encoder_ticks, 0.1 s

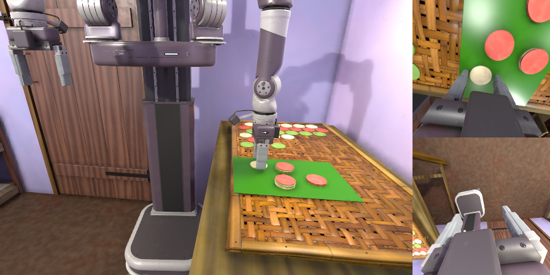R joints 7 19 15 127 0 18 -7, 347 -224 302, 0 0 -100, 0 -100 0, 94. L joints 34 46 53 81 28 -1 24, 309 355 64, 0 0 -100, 100 -7 0, 60. Torso joints 837. Base. Camera 924 198 377, -93 -1 -37, -2 100 1
2129,2267,2219,3497,2048,2257,1966,94,2430,2576,2651,2970,2369,2042,2322,60,837,0,0,2048

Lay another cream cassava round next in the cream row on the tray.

2129,2267,2220,3497,2048,2257,1966,94,2428,2586,2658,2953,2369,2042,2323,60,837,0,0,2048
